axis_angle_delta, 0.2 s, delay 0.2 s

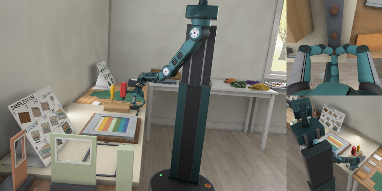R -47 -428 819, 0 0 -100, -97 26 0, 9, tips 0 -13 135, 11 6 135, -11 6 135. Base. Camera 1743 135 1379, -93 -27 -24, -29 95 7

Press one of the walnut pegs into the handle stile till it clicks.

position: 0.3 1.3 2.6; rotation: -0.43 -0.10 0.90 1.7; gripper: 0.0; thumb: 0.0 0.3 -0.1; index: -0.5 -0.3 -0.3; middle: 0.5 -0.3 -0.3
